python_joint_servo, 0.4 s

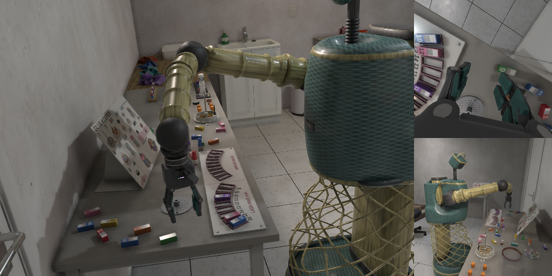R joints 108 0 72 82 111 75 -19, 711 260 873, -1 1 -100, 100 9 -1, 61. Torso joints 518. Base. Camera 790 1150 1449, -17 -91 -38, -97 22 -9
arm.servo_j([1.879, 0.001, 1.254, 1.429, 1.944, 1.314, -0.334])
arm.gripper.move(0.061)
torso.move(0.518)
base.move(0.000, 0.000, 0.000)

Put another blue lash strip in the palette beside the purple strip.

arm.servo_j([1.800, -0.116, 1.240, 1.017, 1.964, 1.401, -0.481])
